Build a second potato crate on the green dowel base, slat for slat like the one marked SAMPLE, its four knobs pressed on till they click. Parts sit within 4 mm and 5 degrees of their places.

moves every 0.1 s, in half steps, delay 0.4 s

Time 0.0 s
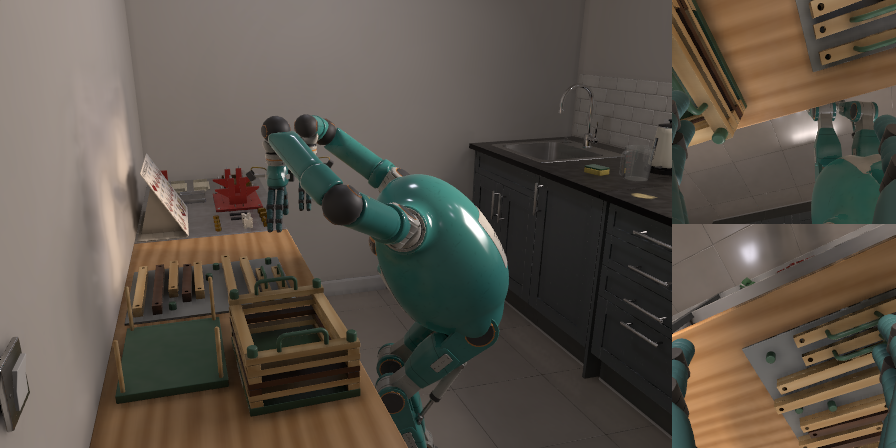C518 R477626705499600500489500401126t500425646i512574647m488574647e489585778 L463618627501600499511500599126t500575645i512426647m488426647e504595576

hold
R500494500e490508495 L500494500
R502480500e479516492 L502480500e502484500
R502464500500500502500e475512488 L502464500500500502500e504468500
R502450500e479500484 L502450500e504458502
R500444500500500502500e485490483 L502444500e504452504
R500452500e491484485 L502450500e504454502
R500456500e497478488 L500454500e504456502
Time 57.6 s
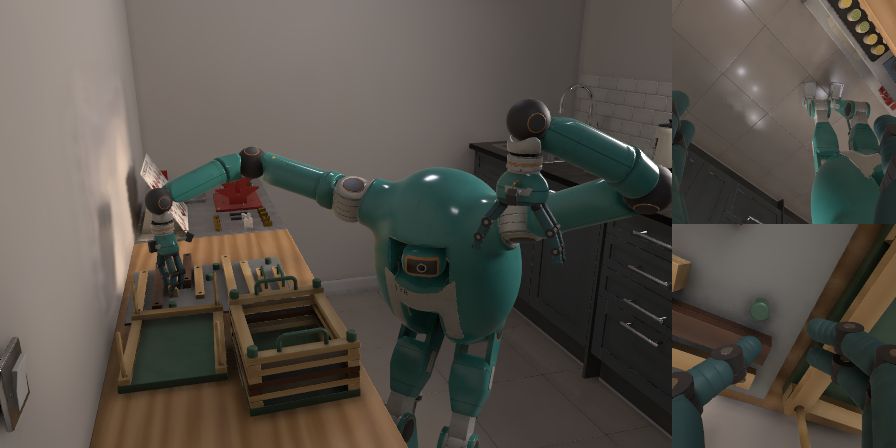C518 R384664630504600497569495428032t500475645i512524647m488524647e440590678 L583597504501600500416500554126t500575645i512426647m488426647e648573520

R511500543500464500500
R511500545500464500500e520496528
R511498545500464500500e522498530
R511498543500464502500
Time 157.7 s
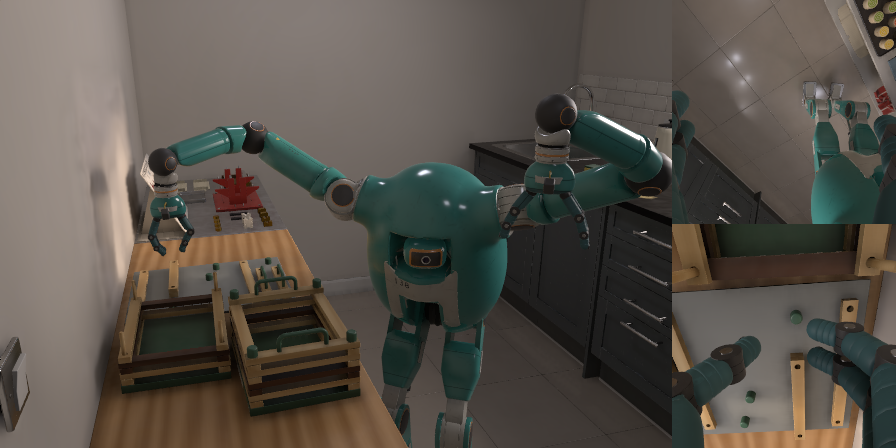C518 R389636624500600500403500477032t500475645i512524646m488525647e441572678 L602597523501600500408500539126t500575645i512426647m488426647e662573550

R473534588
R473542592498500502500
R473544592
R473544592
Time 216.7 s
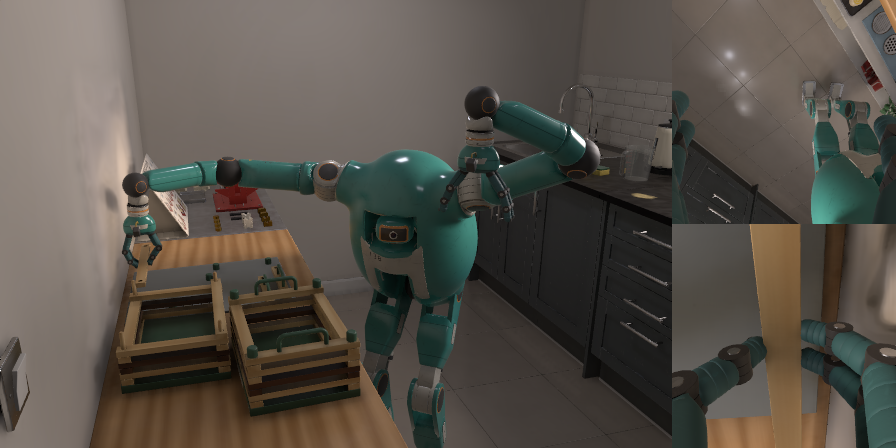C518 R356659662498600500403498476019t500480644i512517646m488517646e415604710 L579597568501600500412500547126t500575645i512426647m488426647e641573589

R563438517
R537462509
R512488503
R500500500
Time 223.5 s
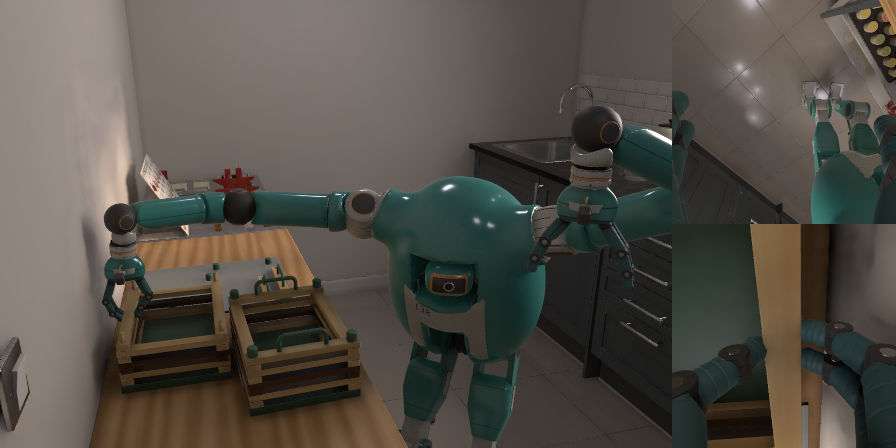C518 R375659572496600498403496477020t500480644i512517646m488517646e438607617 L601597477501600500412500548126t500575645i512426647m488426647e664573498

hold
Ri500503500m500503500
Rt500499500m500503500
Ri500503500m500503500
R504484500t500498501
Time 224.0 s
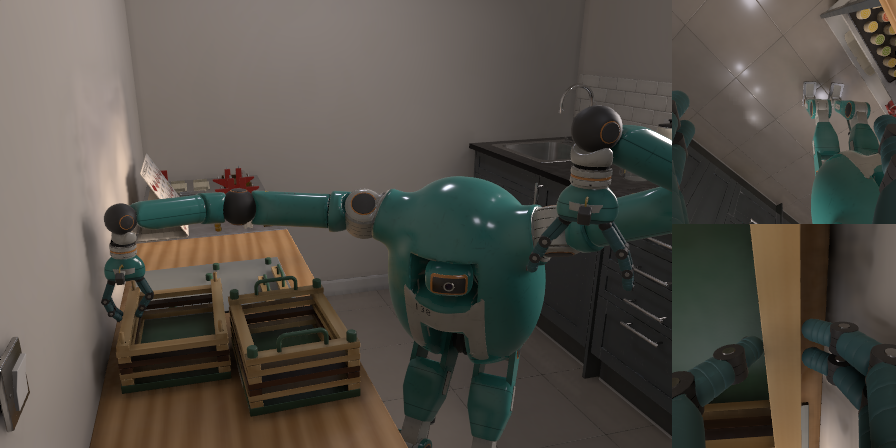C518 R375659572496600498403496477027t500476645i512521646m488521647e438607617 L601597477501600500412500548126t500575645i512426647m488426647e664573498

R510458505
R523438512
R544432522500502498500
R564440531502502496500
R575452538502500494500
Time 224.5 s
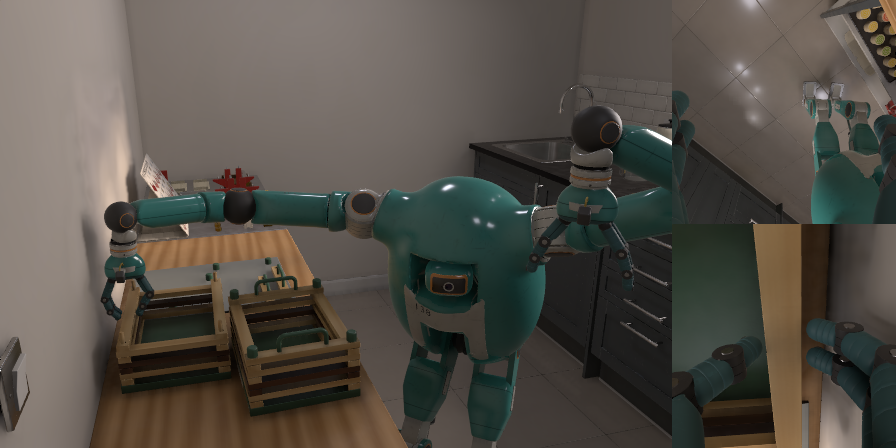C518 R375656572496600498403496477032t500475645i512524647m488524647e438606618 L601597477501600500412500548126t500575645i512426647m488426647e664573498

R581462538502500494500
R581466538500502494500
R564476529500502494500
R531490514
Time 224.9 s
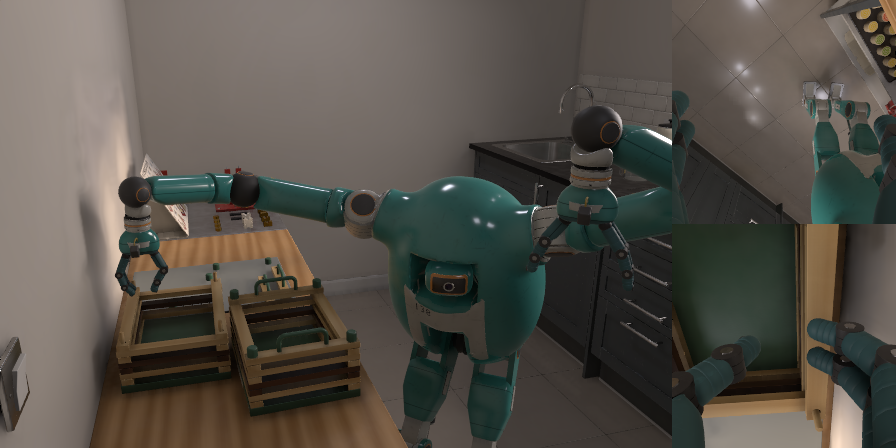C518 R386643578497600499403497478033t500474646i512524647m488524647e440598628 L601597477501600500412500548126t500575645i512426647m488426647e664573498

hold
hold
hold
B500500496
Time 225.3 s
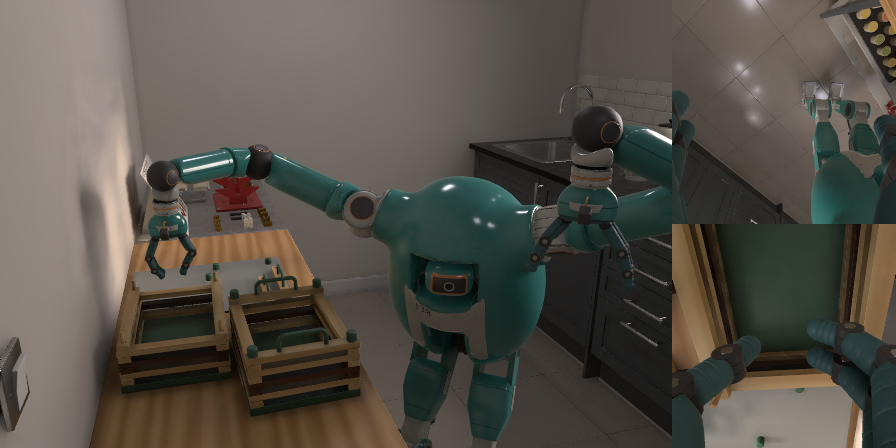C518 R400636585499600500402499478033t500474646i512524647m488524647e448583642 L601597477500600500412500548126t500575645i512426647m488426647e664573498

B500500484
R500500500 B499500467
B499501451
B499501440
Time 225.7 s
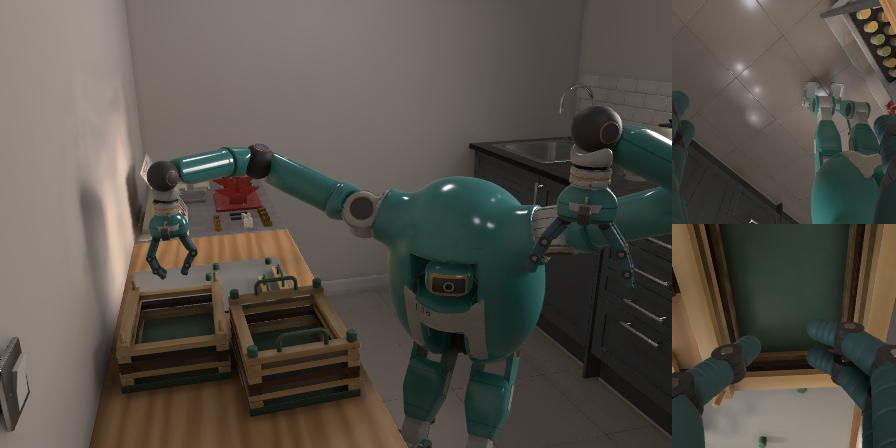C518 R400637585500600500402500478033t500474646i512524647m488524647e448582642 L601597477501600500412500548126t500575645i512426647m488426647e664573498

B499501435
B499500434
B499500439
B500501450
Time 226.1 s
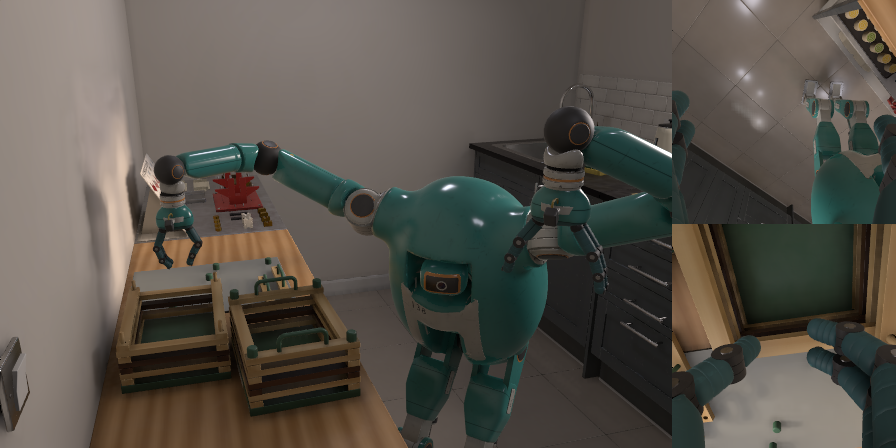C518 R400637605500600500401500490033t500474646i512524647m488524647e453582654 L587597476501600500418500557126t500575645i512426647m488426647e655573491

B500501465
B500500482
hold
hold
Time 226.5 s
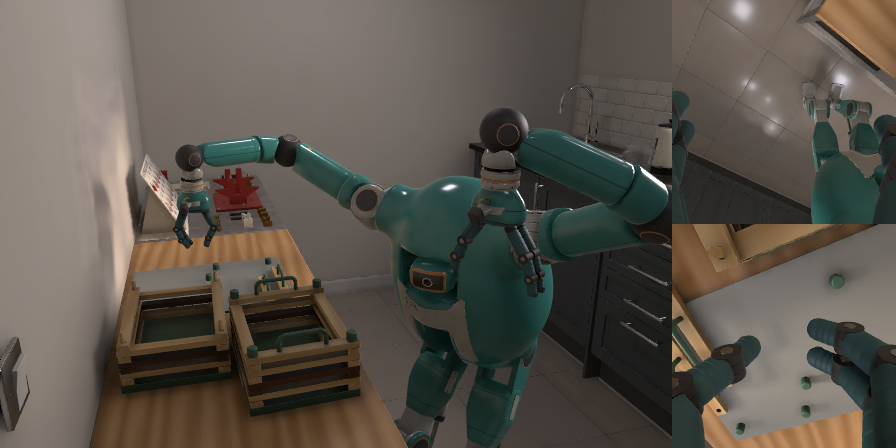C518 R404637640500600500400500509033t500474646i512524647m488524647e466582678 L563597477501600500430501572126t500575645i512426647m488426647e632573479

hold
hold
hold
hold
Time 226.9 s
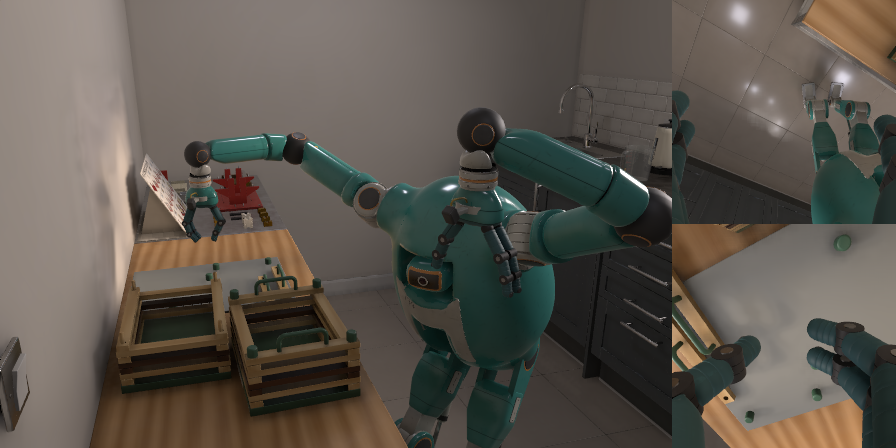C518 R406637648500600500401500513033t500474646i512524647m488524647e471582686 L557597478501600500434500575126t500575645i512426647m488426647e624573476

R530510504500492500500
R561522509500484500500
R583536513500480502500
R591550513498478500500
R593558513498476500500
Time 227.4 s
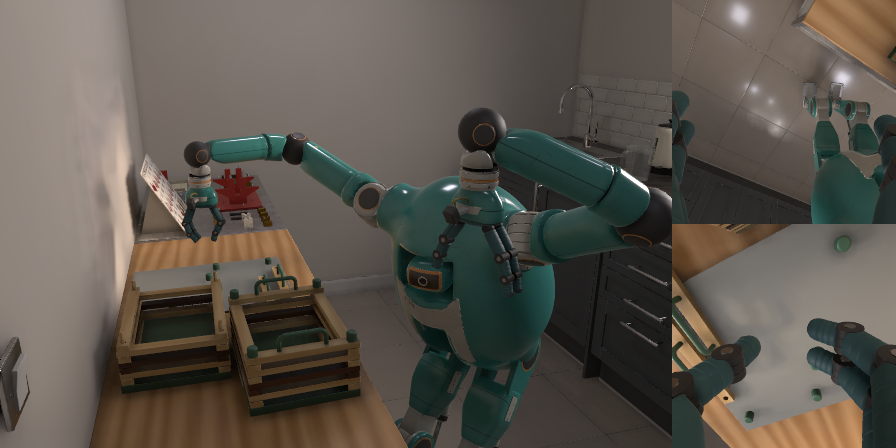C518 R406636648500600500401500513033t500474646i512524647m488524647e471582685 L557597478501600500434500575126t500575645i512426647m488426647e624573476

R589558511498478500500
R583554511500480500500
R575552510500480500500
R564552507498482500500
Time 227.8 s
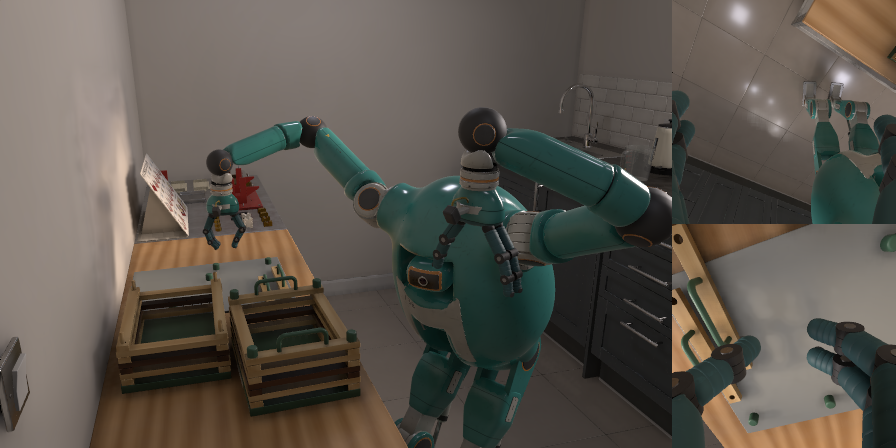C518 R422644650499600500400499499033t500474646i512524647m488524647e485569689 L558597478501600500434500575126t500575645i512426647m488426647e624573476

R550548506498488500500
R528530504500494500500
hold
hold
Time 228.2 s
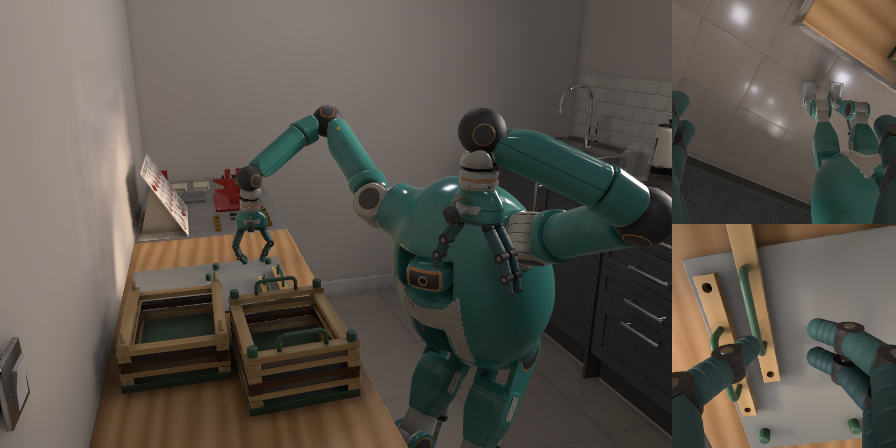C518 R440656653498600500402498482033t500474646i512524647m488524647e496563691 L557597478501600500434500575126t500575645i512426647m488426647e624573476

hold
R500500500
R500506500t500501500m500499500
R498530506500498500500t500505499i500497499m500497499
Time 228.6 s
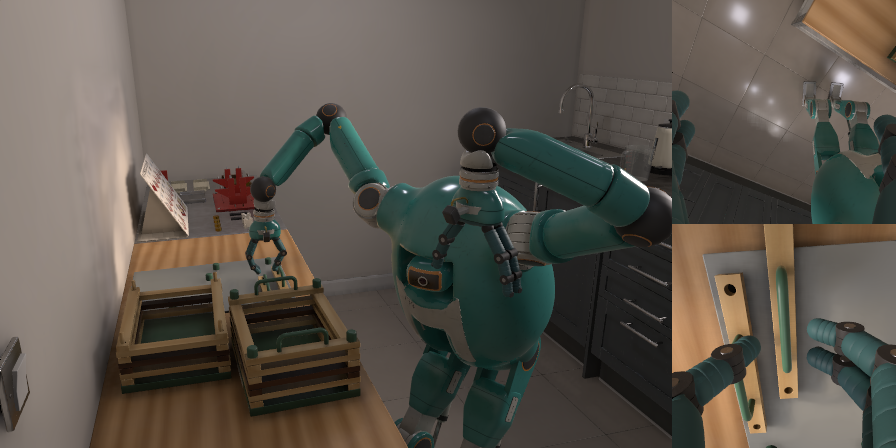C518 R446663654497600499403497477033t500474646i512524647m488524647e498562691 L557597478501600500434500575126t500575645i512426647m488426647e624573476

R493556510500496502500t500501500i500499500m500499500
R494568506i500499500
R498566502t500499500
R500554500
R502538500
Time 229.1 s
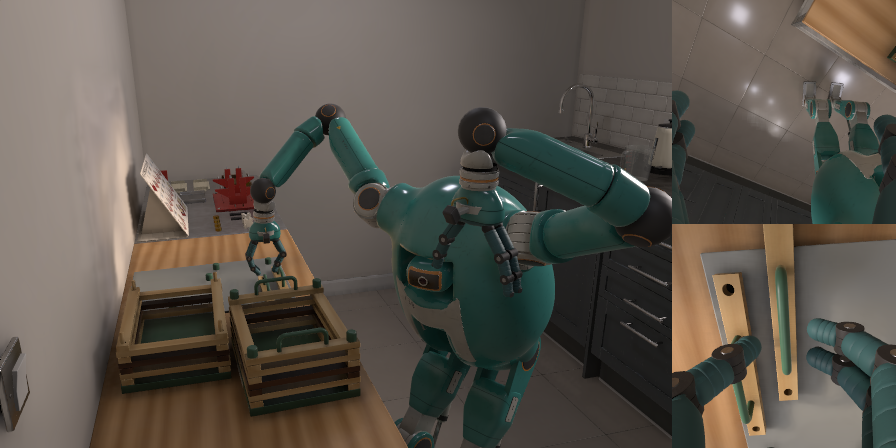C518 R446666654498600499403497476031t500476646i512524646m488524647e496563691 L558597478501600500434500575126t500575645i512426647m488426647e624573476

R500520500
hold
hold
hold
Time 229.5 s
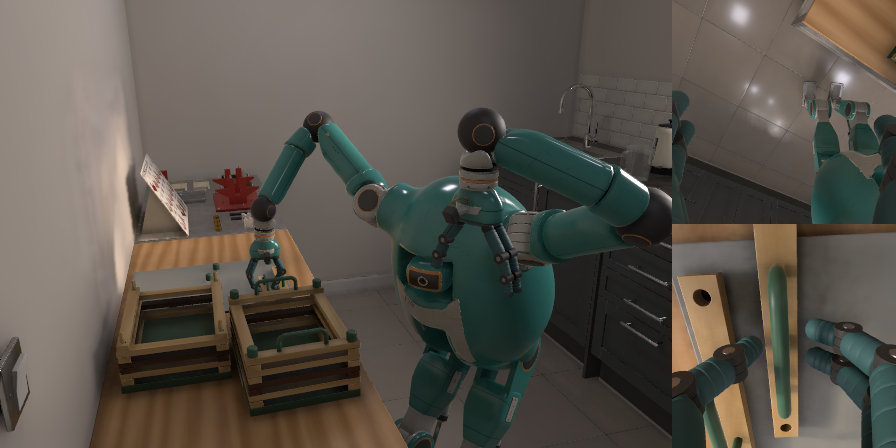C518 R445680655497600500403497475030t500476645i512523646m488523647e487568690 L557597478501600500434500575126t500575645i512426647m488426647e624573476

R500502500t500505500i500496500m500495500
hold
R500502500i500496500m500495500
Rt500499500i500495500m500498500
Rt500511496i500492497m500492497
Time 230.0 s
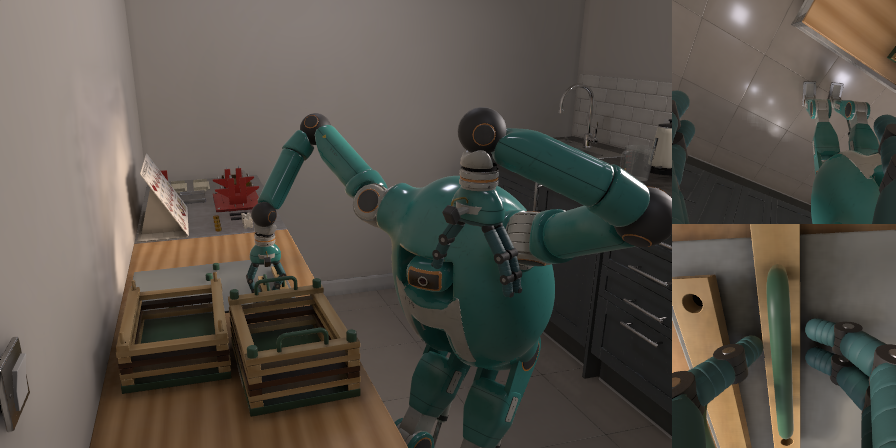C518 R445682655497600500403497475030t500476645i512523646m488523647e486569690 L557597478501600500434500575126t500575645i512426647m488426647e624573476

Rt500522490i500485494m500483493
Rt500531484i500479490m500477490
R500498500t500529485i500479491
R500488500
R500474500
R500458500i500478491
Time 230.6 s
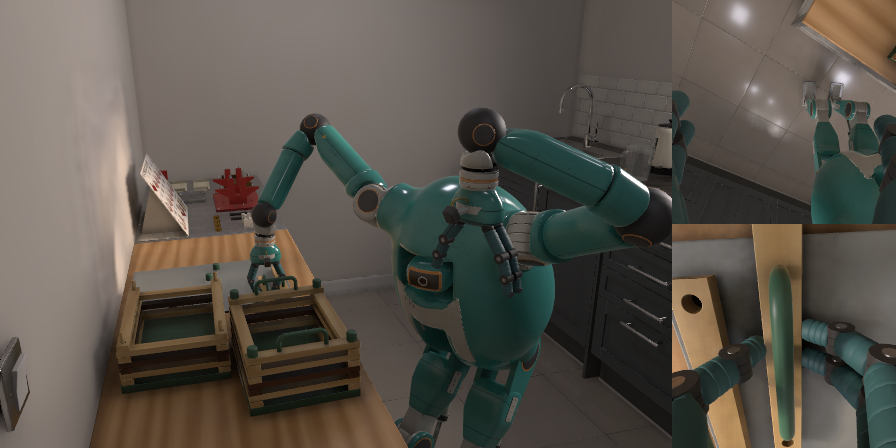C518 R445683655497600500403497475021t500480645i512519646m488518646e486569690 L557597478501600500434500575126t500575645i512426647m488426647e624573476

R500446500
R500440500e539482511
R500444500
R500466500
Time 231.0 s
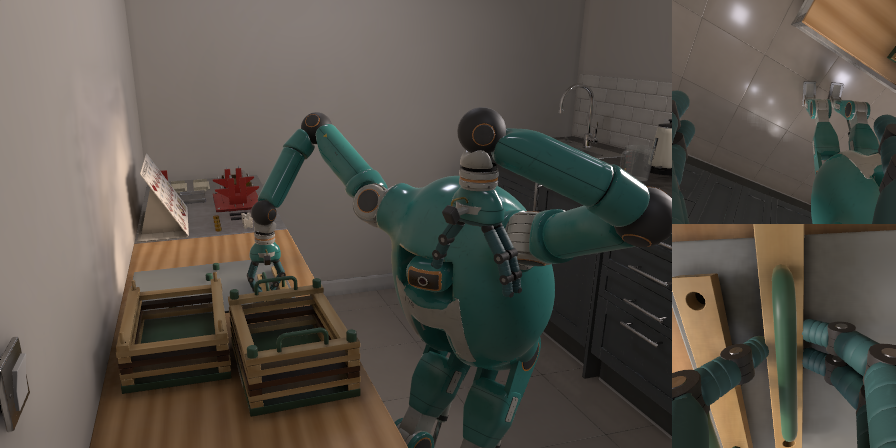C518 R445681655497600500403497475019t500482644i512518646m488518646e487567690 L557597478501600500434500575126t500575645i512426647m488426647e624573476

R500488500
hold
hold
R500468500
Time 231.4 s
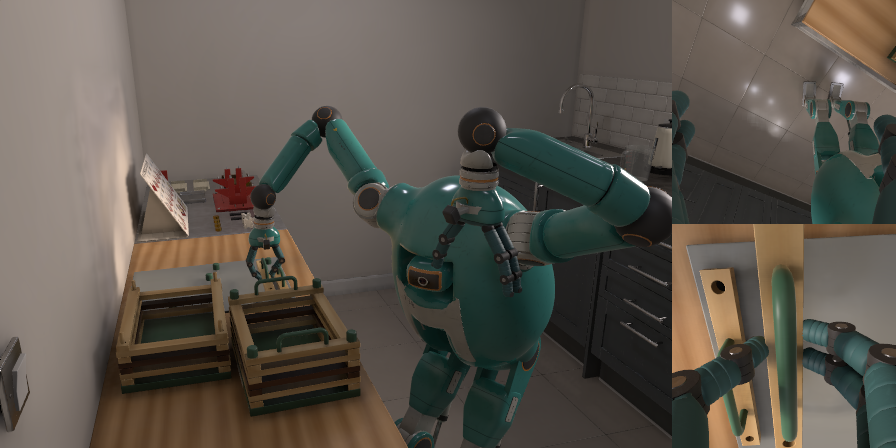C518 R445668655496600499403496475019t500482644i512518646m488518646e495563691 L557597478501600500434500575126t500575645i512426647m488426647e624573476

R500434500
R500410498
R498402494500498500500e540506521
R493400481500492498500e517534535
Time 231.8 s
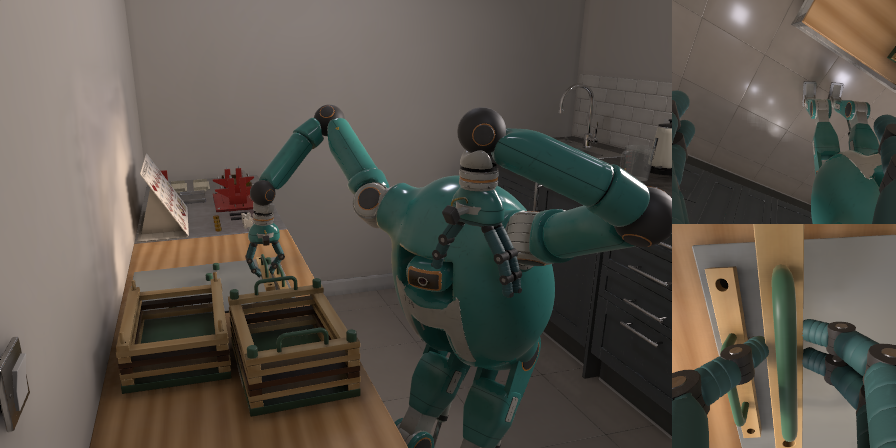C518 R445666655497600499403497475019t500482644i512518646m488518646e496563692 L557597478501600500434500575126t500575645i512426647m488426647e624573476

R487408465500484498500e483548533
R476430442500476500500e449542510
R470456421500468500500
R469482409500464500500
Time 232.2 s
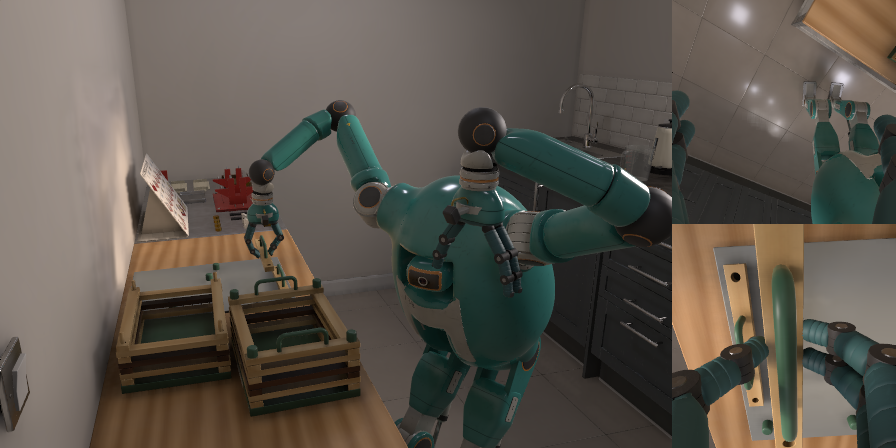C518 R445648654496600499403496474019t500482644i512518646m488518646e505561694 L558597477501600500434500575126t500575645i512426647m488426647e624573476

R469498407500462500500
R469508409500462500500
R469512409500462500500
R467512407500462500500
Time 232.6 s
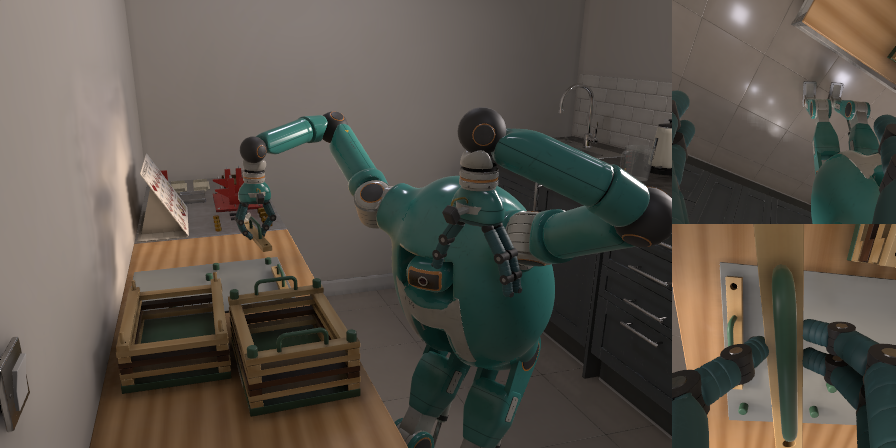C518 R441632642497600498409496458019t500482644i512518646m488518646e496570697 L557597478501600500434500575126t500575645i512426647m488426647e624573476

R467512407498462500500
R467512407498464502500e420566423
R467512407498464502500e432556418
R467512407500462502500
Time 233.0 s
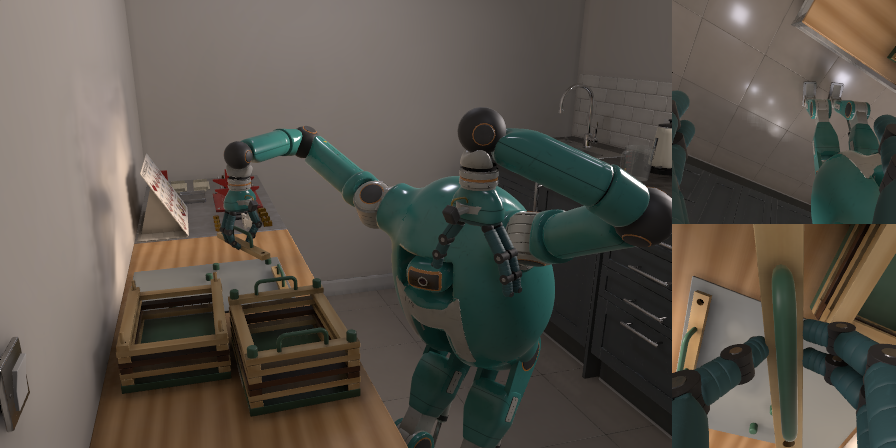C518 R435633622498600498425497434019t500482644i512518646m488518646e475580688 L557597478501600500434500575126t500575645i512426647m488426647e624573476

R469512409500462500500
R469512409500464500500
R467512407498464502500
R467512407498462502500
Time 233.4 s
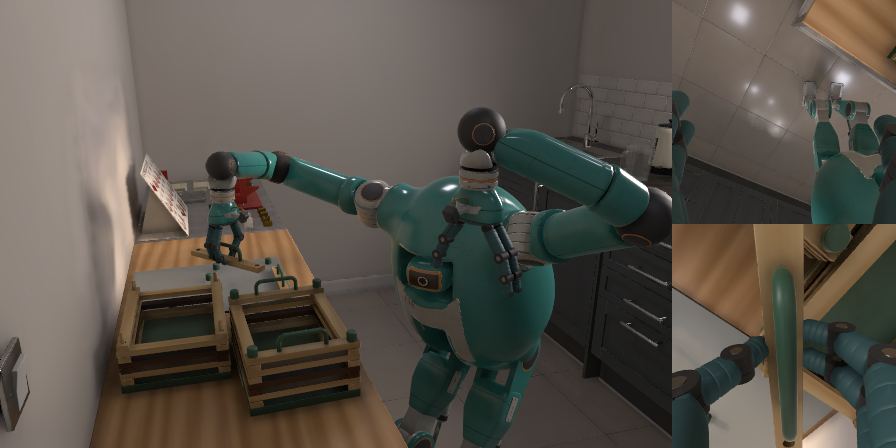C518 R428636601499600496446496416019t500482644i512518646m488518646e457595671 L557597478501600500434500575126t500575645i512426647m488426647e624573476

R467512409498462502500
R465512407498464502500
R465512407500464502500
R467512411500464502500
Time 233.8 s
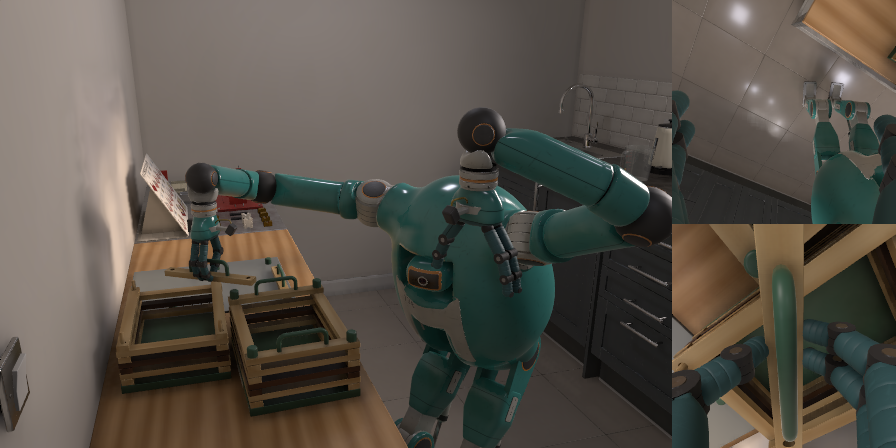C518 R421639581500600496471496404019t500482644i512518646m488518646e448603650 L557597478501600500434501575126t500575645i512426647m488426647e624572476

R470512417498466502500
R471516430498472502500
R476518442498478502500
R485512467498486502500
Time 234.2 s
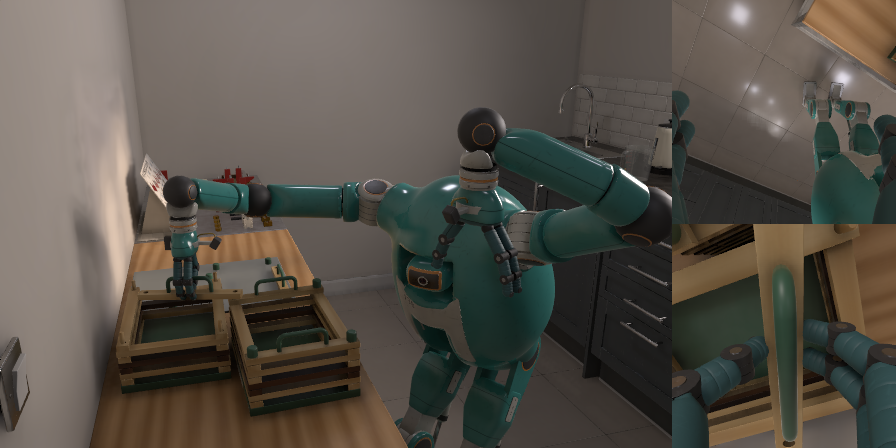C518 R415641561502600496499496400019t500482644i512518646m488518646e446606627 L557597478501600500434501575126t500575645i512426647m488426647e624572476

R493504489t500527487
hold
hold
R502506496
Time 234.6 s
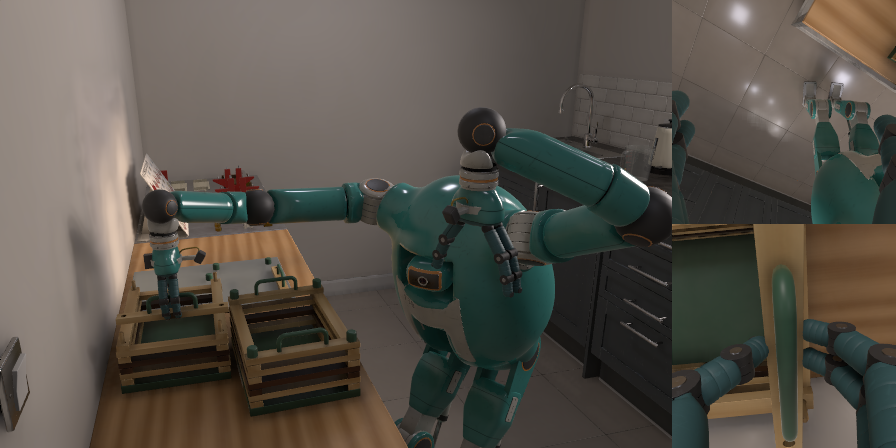C518 R409645545503600496521496402019t500482644i512518646m488518646e451604607 L557597478501600500434500575126t500575645i512426647m488426647e624572476

R505514492498500502500
R504516494
R500514500
R500512502
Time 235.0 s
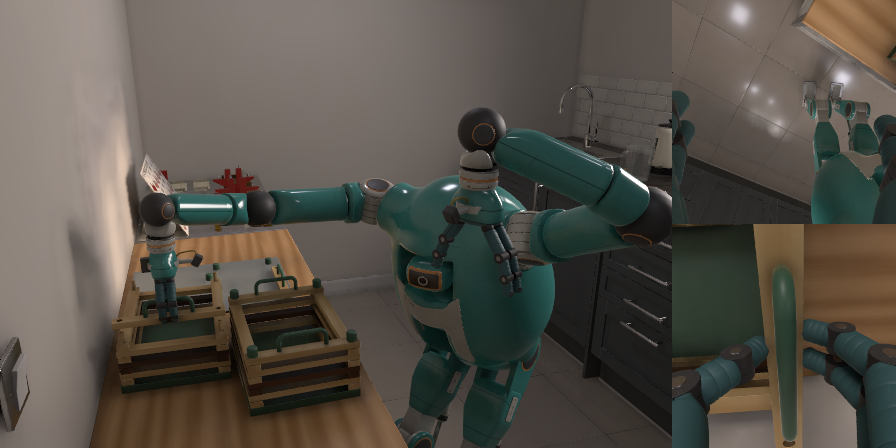C518 R409646544502600496523496403019t500482644i512518646m488518646e451604605 L557597478501600500434500575126t500575645i512426647m488426647e624572476

R500514500
R500516500e498502504
R500520500e496502502
R500520500
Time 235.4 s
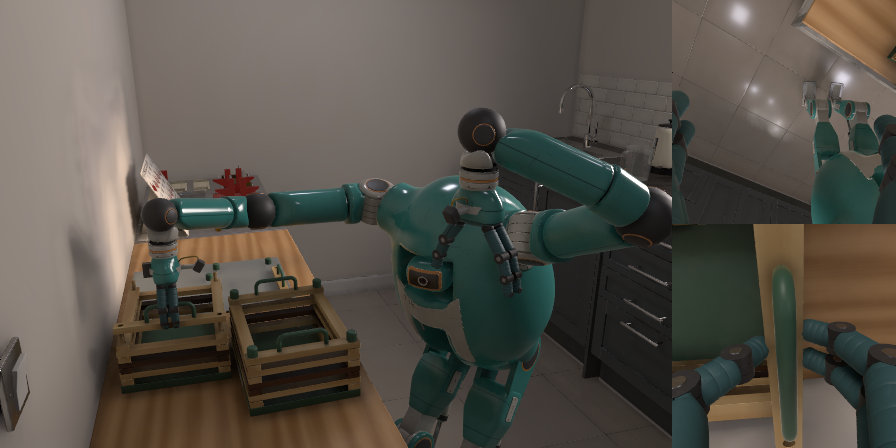C518 R409649543501600495523495403019t500482644i512518646m488518646e451606606 L557597478501600500434500575126t500575645i512426647m488426647e624573476

R500520500
R500510500
hold
hold
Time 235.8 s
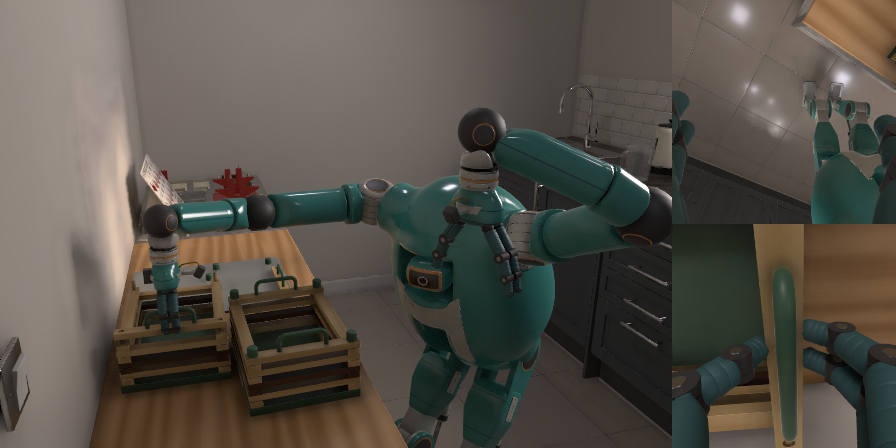C518 R409652543501600495523495403019t500482644i512518646m488518646e450607607 L557597478501600500434500575126t500575645i512426647m488426647e624573476

R500500500t500521491i500483493m500482493
Rt500507497i500494498m500494498
Rt500499500i500501500m500501500
Rt500498500i500502500m500502500
Rt500497500i500503500m500503500
